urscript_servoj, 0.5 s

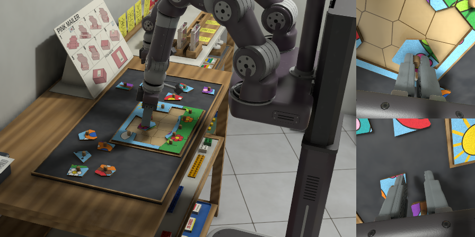R joints 3 46 36 64 1 35 -2, 517 -211 75, -1 1 -100, 3 100 1, 28. L joints -19 35 39 93 -41 8 77, 424 87 67, 14 4 -99, -32 95 -1, 10. Torso joints 760. Base. Camera -156 1605 1041, 25 -82 -51, -95 -32 4
servoj([0.0504, 0.7995, 0.6220, 1.1208, 0.0141, 0.6067, -0.0331]) # right
rq_move(178) # right
servoj([-0.3235, 0.6062, 0.6810, 1.6277, -0.7132, 0.1323, 1.3496]) # left
rq_move(227) # left
set_torso([0.760])
set_base([0.000, 0.000, 0.0000])

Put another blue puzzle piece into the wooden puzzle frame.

servoj([0.1525, 0.9705, 0.4940, 0.9365, 0.0093, 0.7407, 0.0954]) # right
servoj([-0.3078, 0.3448, 1.1766, 1.4252, -0.8425, 0.1496, 1.7494]) # left
rq_move(255) # left
set_base([0.000, 0.000, -0.0001])
